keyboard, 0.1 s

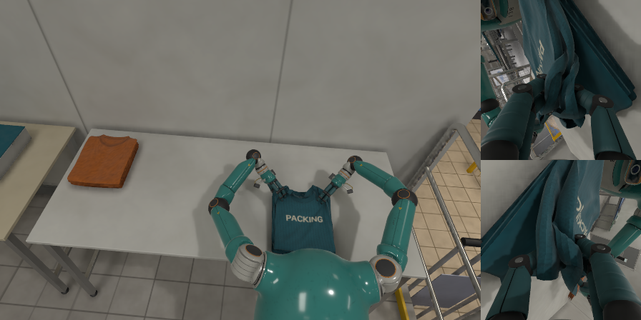R 439 1233 861, -63 60 -50, -33 -79 -52, 3, tips 0 -11 146, 12 9 147, -12 9 148. L 242 1229 871, 59 59 -55, -27 79 55, 2, tips 0 10 145, 12 -10 149, -12 -7 148. Base. Camera 1332, 3 74 67, 100 -4 0

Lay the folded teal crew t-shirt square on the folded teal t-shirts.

R> f2 w2 k1 l1 x3 L> f2 w2 k1 j1 x2
